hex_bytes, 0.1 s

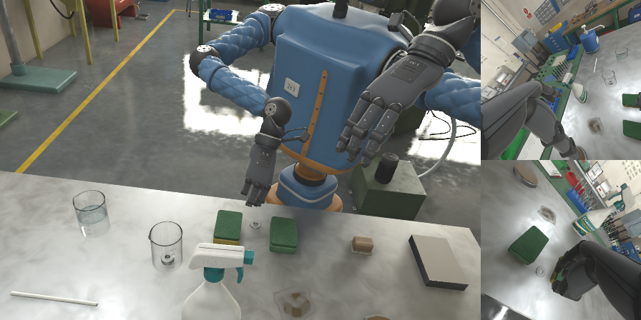R 88 614 687, -17 98 13, -16 11 -98, 15, tips 17 31 123, 25 63 125, 6 63 125, -13 40 66. L 237 300 495, 0 100 0, 77 0 64, 96, tips 17 13 122, 29 -106 123, 6 -107 125, -18 -107 121. Camera 698, 5 59 81, 100 -8 0

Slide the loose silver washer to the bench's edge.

83D81F8868047F17C2D67800800800800800800800800800800800800800800800800800800000800800800800800800800800800800800800
